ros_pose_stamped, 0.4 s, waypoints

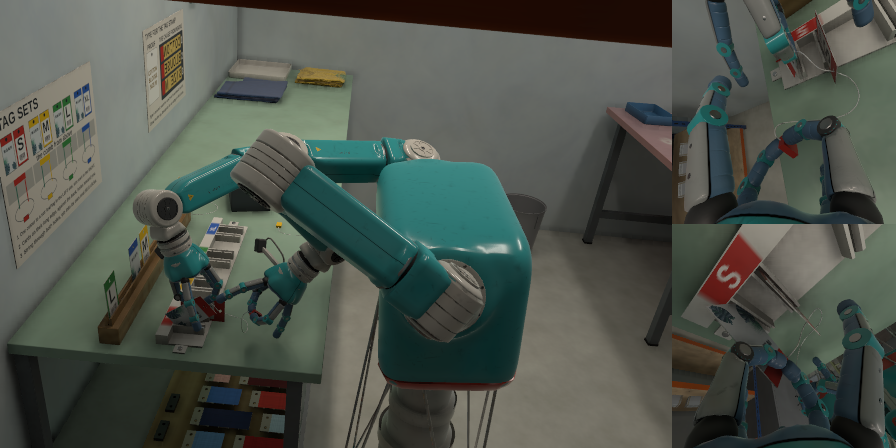R 463 60 74, -40 3 -92, -92 -4 40, 0, tips 0 -6 112, 75 0 122, 0 6 112, -76 0 122. L 372 90 76, 66 21 -72, 37 -93 6, 3, tips 0 8 110, 75 0 122, 0 -8 110, -76 0 122. Base. Camera 224 1045 788, 0 -89 -46, -100 -4 8
right_pose: {position: {x: 0.4633, y: 0.0599, z: 0.0738}, orientation: {x: 0.702, y: -0.682, z: -0.159, w: 0.131}}
right_gripper: {position: 0.0000}
right_thumb: {thumb_x: 0.0000, thumb_y: -0.0060, thumb_z: 0.1116}
right_index: {index_x: 0.0752, index_y: 0.0000, index_z: 0.1216}
right_middle: {middle_x: 0.0000, middle_y: 0.0057, middle_z: 0.1121}
right_ring: {ring_x: -0.0755, ring_y: 0.0000, ring_z: 0.1215}
left_pose: {position: {x: 0.3716, y: 0.0903, z: 0.0761}, orientation: {x: -0.910, y: -0.184, z: -0.369, w: 0.042}}
left_gripper: {position: 0.0026}
left_thumb: {thumb_x: 0.0000, thumb_y: 0.0080, thumb_z: 0.1100}
left_index: {index_x: 0.0749, index_y: 0.0000, index_z: 0.1222}
left_middle: {middle_x: 0.0000, middle_y: -0.0081, middle_z: 0.1101}
left_ring: {ring_x: -0.0761, ring_y: 0.0000, ring_z: 0.1218}
base: {forward: 0.0000, left: 0.0000, turn_left: 0.000}

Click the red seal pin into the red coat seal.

right_pose: {position: {x: 0.4635, y: 0.0598, z: 0.0738}, orientation: {x: 0.702, y: -0.682, z: -0.159, w: 0.131}}
right_thumb: {thumb_x: 0.0000, thumb_y: 0.0010, thumb_z: 0.1056}
right_index: {index_x: 0.0753, index_y: 0.0000, index_z: 0.1216}
right_middle: {middle_x: 0.0000, middle_y: -0.0041, middle_z: 0.1043}
right_ring: {ring_x: -0.0749, ring_y: 0.0000, ring_z: 0.1216}
left_pose: {position: {x: 0.4132, y: 0.1080, z: 0.0791}, orientation: {x: -0.782, y: -0.399, z: -0.459, w: -0.136}}
left_gripper: {position: 0.0000}
left_thumb: {thumb_x: 0.0000, thumb_y: 0.0034, thumb_z: 0.1070}
left_index: {index_x: 0.0757, index_y: 0.0000, index_z: 0.1217}
left_middle: {middle_x: 0.0000, middle_y: -0.0008, middle_z: 0.1046}
left_ring: {ring_x: -0.0762, ring_y: 0.0000, ring_z: 0.1218}
base: {forward: -0.0001, left: 0.0000, turn_left: 0.000}
